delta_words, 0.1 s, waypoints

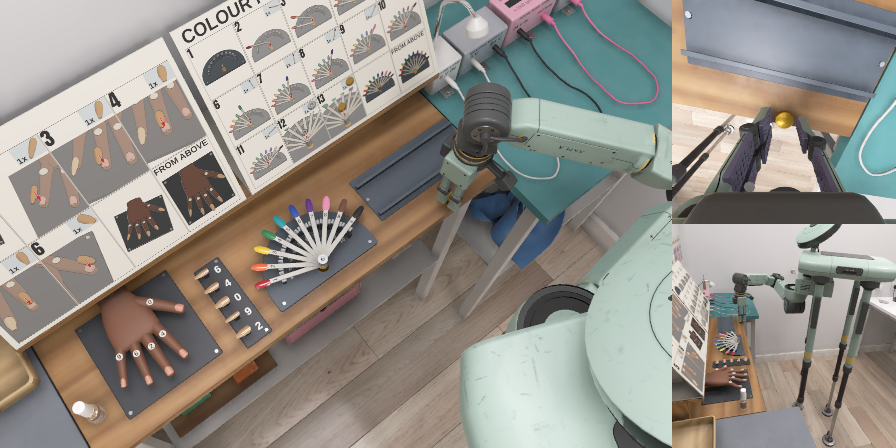R 225 1008 519, 0 100 0, 65 0 76, 32. Base. Camera 1048, 1 91 41, 100 -1 0

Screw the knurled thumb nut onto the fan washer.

R down 2 tipaway 0 B500501500
